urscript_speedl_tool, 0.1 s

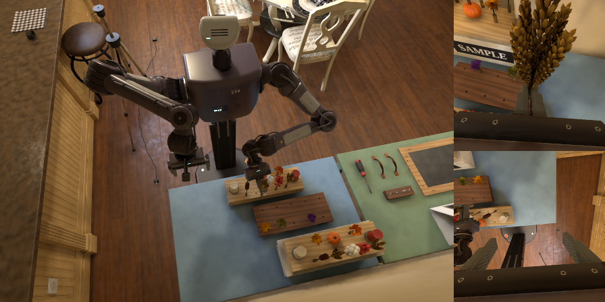R -153 909 392, 0 100 0, -98 0 -19, 110. L 132 1204 412, 26 65 -71, -94 0 -34, 3. Base. Camera 1486, -2 89 46, 100 3 0

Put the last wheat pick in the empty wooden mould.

speedl(in_tool([-0.001, -0.004, -0.001, 0.00, 0.00, 0.00]), a=5) # right
rq_move(0) # right
speedl(in_tool([-0.238, -0.018, 0.010, 0.07, -0.03, -0.10]), a=5) # left
rq_move(255) # left
set_base([0.000, 0.000, 0.00])
